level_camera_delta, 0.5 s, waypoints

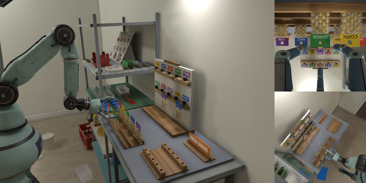R -160 486 1136, 86 37 34, -14 -46 87, 89, tips 0 -49 147, 42 25 147, -51 30 147. Base. Camera 636, -1 31 95, 100 4 0

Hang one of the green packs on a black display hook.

R510555503500500500501t500500500i500500500m500500500
